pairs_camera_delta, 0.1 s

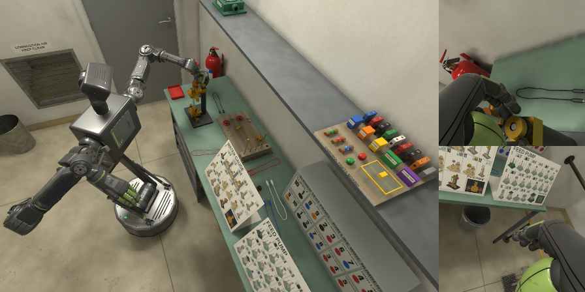R -395 202 966, -5 60 80, 95 26 -14, 96, tips 15 -12 123, 21 106 124, 4 106 125, -13 107 122, -28 104 102. L -109 -418 1570, -6 60 80, -58 63 -51, 31, tips 15 -24 124, 24 -70 125, 6 -69 125, -10 -40 66, -21 -39 60. Base. Camera 2114, 4 -60 -80

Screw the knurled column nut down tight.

R: position x=+0 y=+0 z=+0 rotation rx=+0.0 ry=+0.0 rz=+0.0 thumb thumb_x=+0 thumb_y=+0 thumb_z=+0 | L: grip=-8 thumb thumb_x=+0 thumb_y=-5 thumb_z=+0 index index_x=+0 index_y=+5 index_z=+0 middle middle_x=+0 middle_y=+5 middle_z=+0 ring ring_x=+0 ring_y=+0 ring_z=+0 little little_x=+0 little_y=+0 little_z=+0 | base forward=+0 left=+0 turn_left=+0.0
